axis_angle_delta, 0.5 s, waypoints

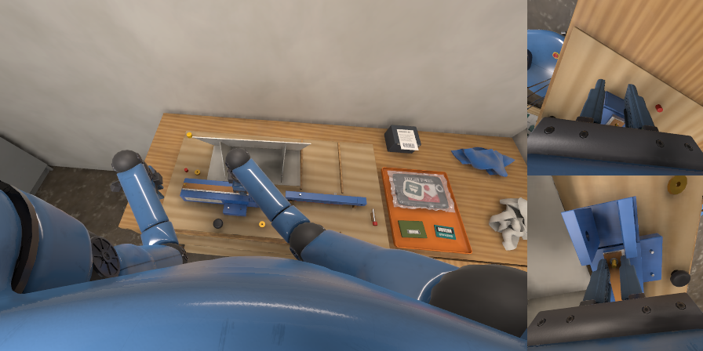R 445 116 901, 0 0 -100, -100 0 0, 18. L 396 437 923, 0 0 -100, 94 34 0, 31. Base. Camera 93 6 1711, 46 4 -89, 9 -100 0

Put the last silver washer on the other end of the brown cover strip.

right position: 0.1 -1.1 6.5; rotation: -0.26 0.00 -0.96 2.1; gripper: 2.2
left position: 0.0 0.0 0.0
base: 0.0 0.0 0.0
